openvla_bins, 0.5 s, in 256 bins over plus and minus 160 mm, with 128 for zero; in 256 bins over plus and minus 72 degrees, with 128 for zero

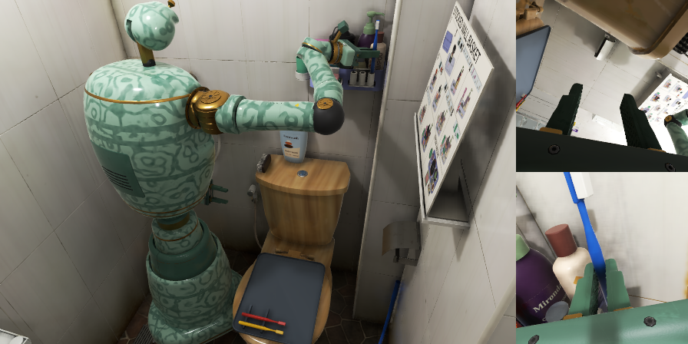R 367 -377 1143, 98 -6 21, 20 60 -78, 11. L -145 105 1575, 91 19 -38, 3 -92 -38, 45. Base. Camera 1228, -7 -80 -60

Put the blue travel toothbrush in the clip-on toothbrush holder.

127 128 129 128 128 128 1 128 128 128 128 128 128 104 128 128 128
